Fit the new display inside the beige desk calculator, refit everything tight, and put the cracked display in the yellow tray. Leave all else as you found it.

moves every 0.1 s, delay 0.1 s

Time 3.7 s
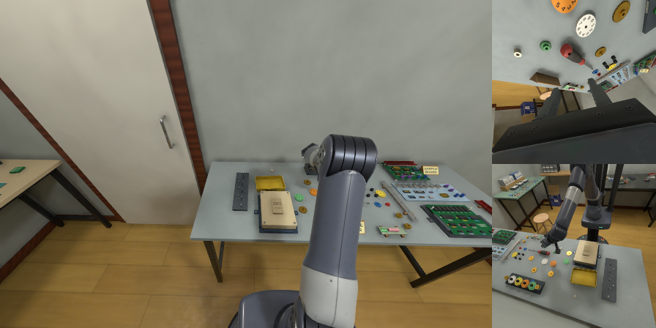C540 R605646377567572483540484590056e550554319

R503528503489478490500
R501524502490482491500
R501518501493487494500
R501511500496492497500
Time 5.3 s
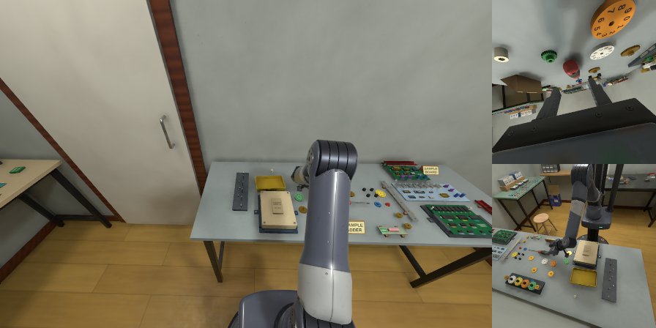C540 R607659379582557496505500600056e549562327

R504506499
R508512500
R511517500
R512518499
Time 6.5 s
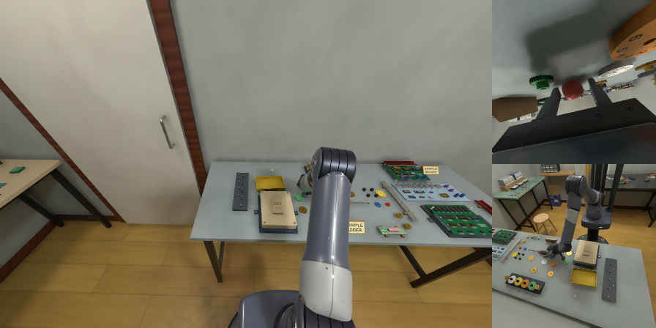C540 R615672379582558496505500600056e555571332

hold
R500499499500500500494
R500499499500500500494
R500499499500500500494
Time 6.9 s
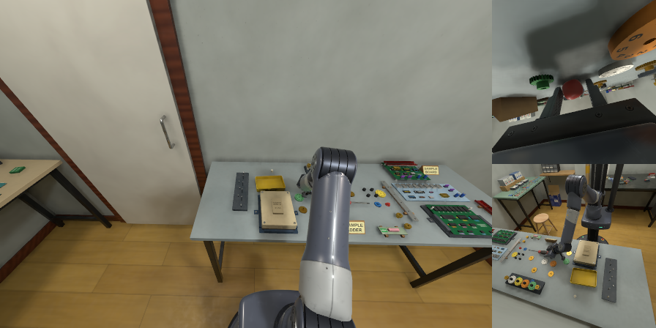C540 R615672379582558496505500600044e555571332

R500499499500500500494
R500499499501500500494
R500499499501500500494
R500500499500500500494
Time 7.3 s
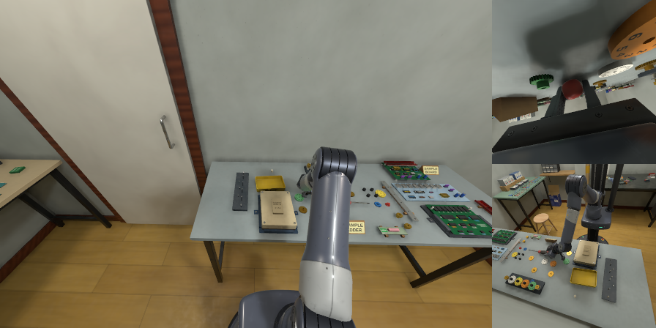C540 R615672379582558496505500600033e555571332

hold
hold
R500500499500500500494
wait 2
R500495499
R500489500
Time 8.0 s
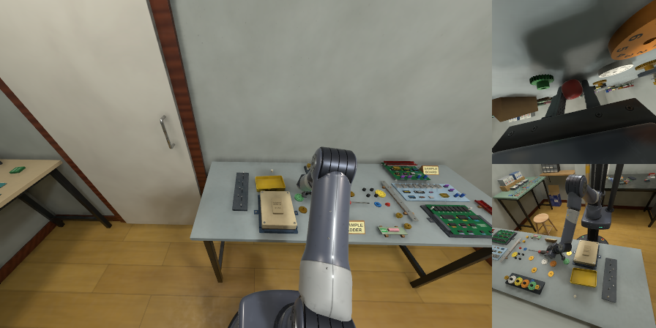C540 R615672379582557496505500600033e555571332

R498478501499503501500
R496470502499506502500
R491465504498508504500
R486465504496510506500
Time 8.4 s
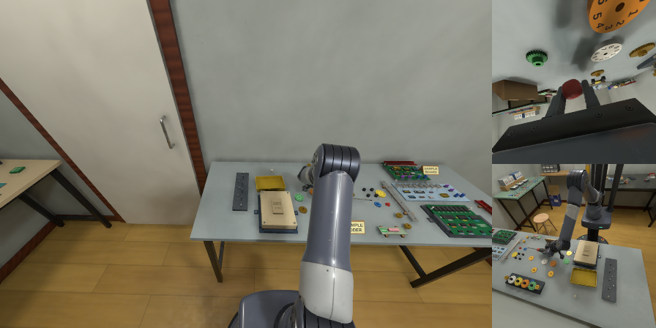C540 R614662380579560490511502599033e554567329

R480468505496511508500
R477471505496511509500
R477475505497511510500
R477478504497510511500
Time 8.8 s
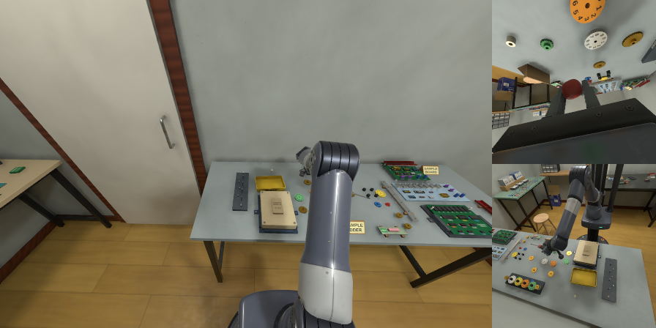C540 R604649382568569474526510596033e551564327

R477480504497509512500
R478481504498508513500
R480481503499507514500
R482481503500506515500
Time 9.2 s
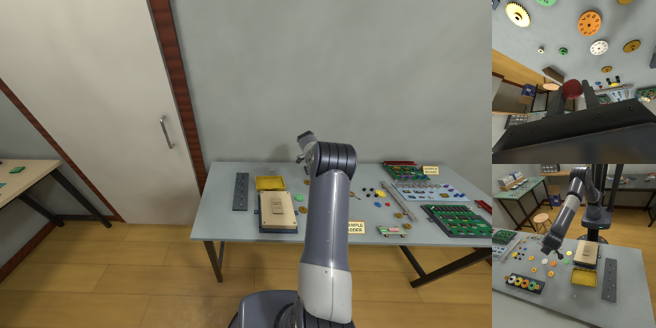C540 R594640385549580464535520592033e550565328

R484480503501506516500
R485480502501505516500
R487480502502504517500
R490480501503503518500
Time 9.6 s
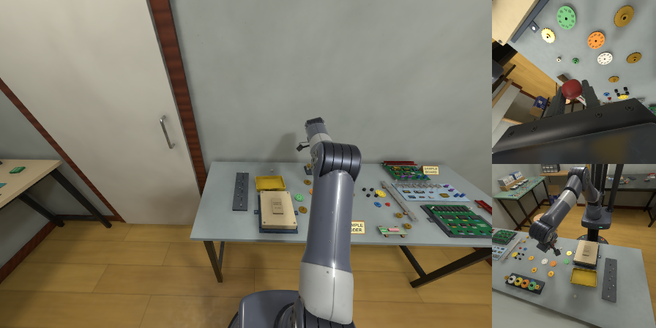C540 R587632386525589463537527589033e552565327

R492480501504502518500
R493481500506501518500
R494483499507499519500
R497485498508498519500
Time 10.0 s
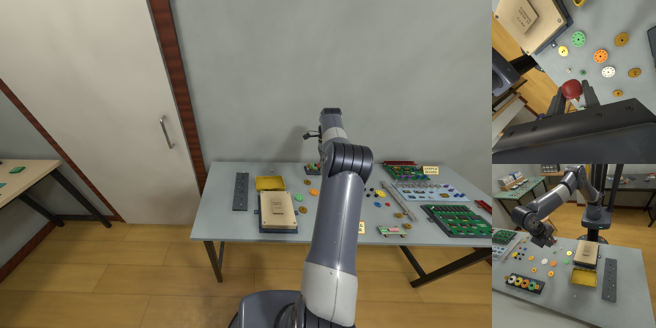C540 R583623387498595470530529591033e557564325

R499490498509498518500
R500494496510497517500
R503499495511496516500
R506503494512496516500
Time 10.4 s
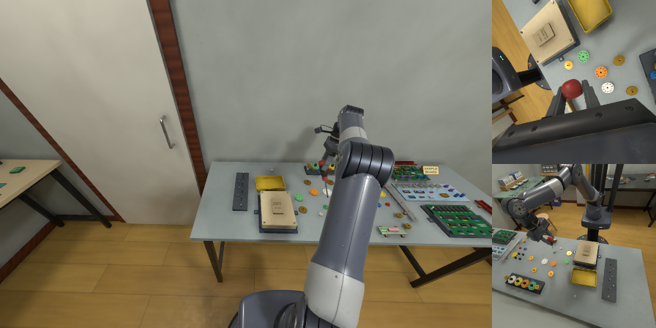C540 R583620386473595483518522596033e563560320

R510508493512496514500
R512512493511496512500
R512513493510496510500
R512514494508496508500
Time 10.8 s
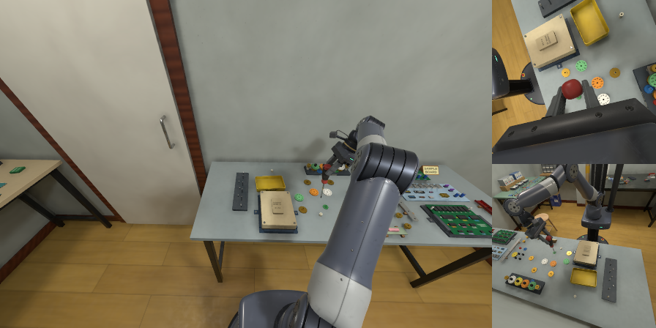C540 R587624384454589497509508599033e570558315

R509515495506497505500
R506516496503498503500
R503513497502499502500
R501510499
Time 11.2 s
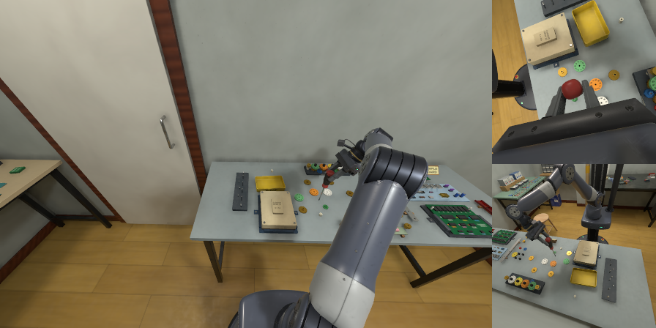C540 R591631382448585502505500600033e575560314

R500507499
R499504499
hold
hold
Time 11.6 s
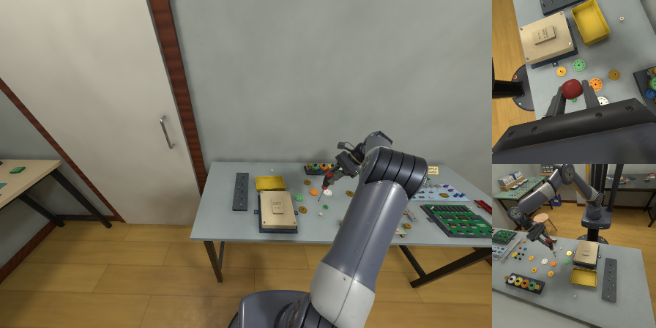C540 R591633382447585503505499600033e575561314

R500504499499500499508
hold
R500504499499500498500
R502505499499500496500
R504505499499500491500
R506506499499500486508
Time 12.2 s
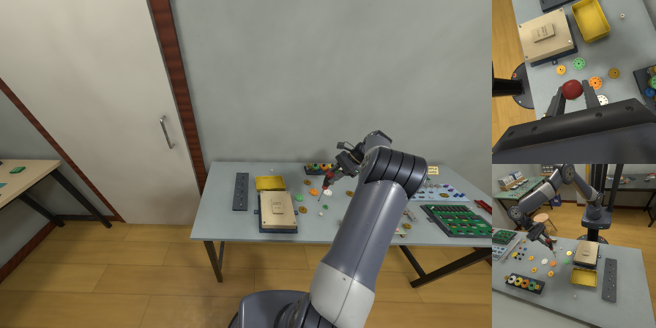C540 R592633382451587502504500600033e575561314

R503506499499500484500
R501505499499500484500
R499505499499500483500
R497504499499500483508
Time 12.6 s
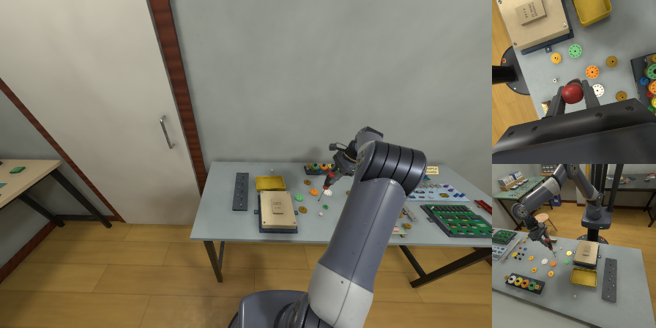C540 R593635382472596502504500600032e569556312

R497502499499500483500
R498501499499500484500
R498501500499500488500
R499501499499500493500
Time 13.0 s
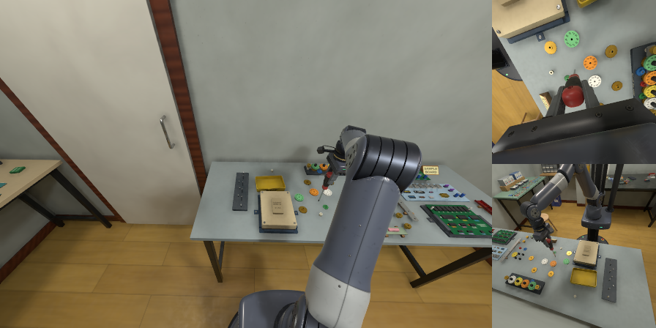C540 R592636382495600500504500600032e561550310

R500501499500500497500
hold
hold
R500501499500500500490
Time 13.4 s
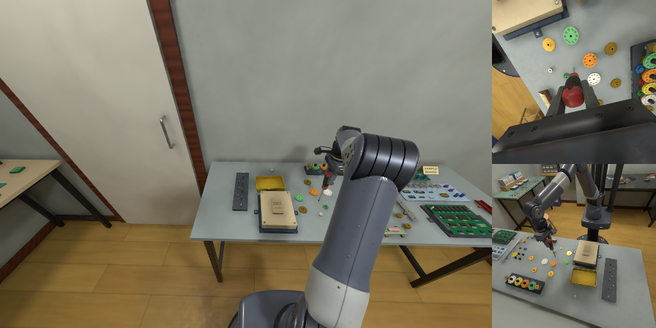C540 R592636382500600500504500600032e559549310

hold
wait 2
R500500500
R500495500
R500488499500501500500
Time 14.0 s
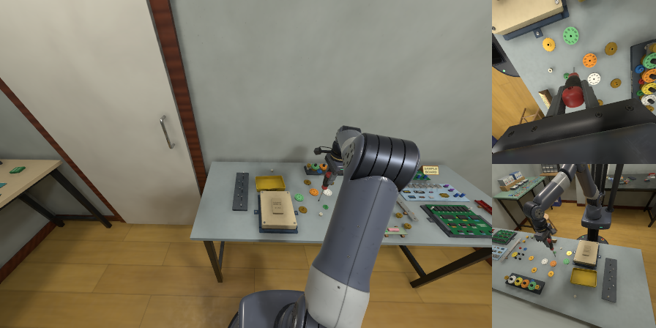C540 R592636382500600500504500600031e559549310

R500477499500503500500
R499469499500508500500
R498469500500520500500
R497474500500534500500
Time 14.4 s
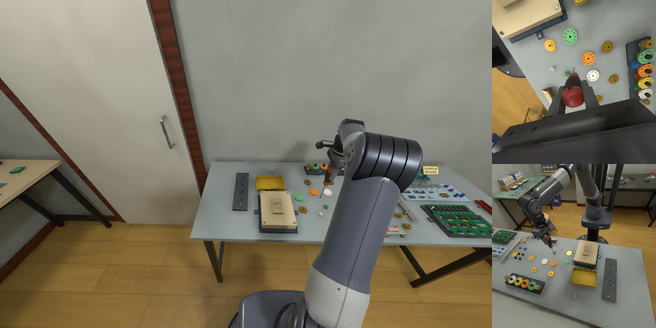C540 R592627382500600500510500599031e558548308

R494479501500545500500
R490483501501550500500
R486487500501553500500
R484489500500554501500
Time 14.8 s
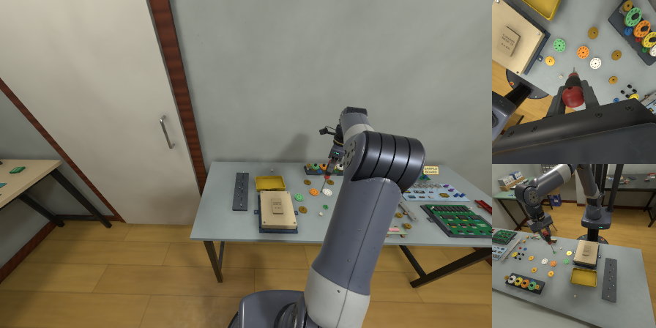C540 R589618383500600500567500574031e556546306

R483492501500553501500
R482495501500553500500
R481497500500553500500
R481498500501554500500
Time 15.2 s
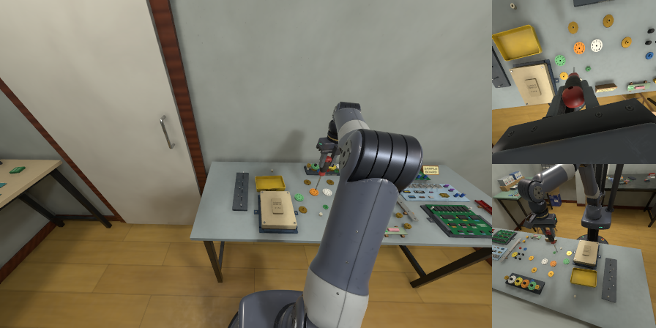C540 R582614383500600500600500502031e553544305

R481498500501554501500
R481498500501554501500
R481499499500554500500
R480500499500554500500
